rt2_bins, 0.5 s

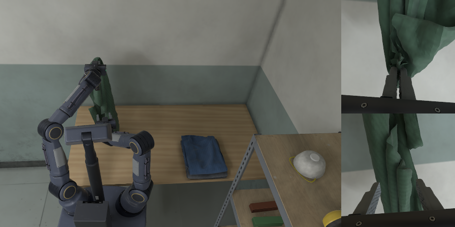R 483 41 382, 95 26 -18, -27 96 0, 60. L 624 71 662, 97 5 -22, -5 100 0, 4. Base. Camera -730 -224 1603, 71 -8 -70, -3 -100 8

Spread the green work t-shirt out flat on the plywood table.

0 130 134 127 129 126 125 117 128 128 128 128 128 128 255 128 128 128
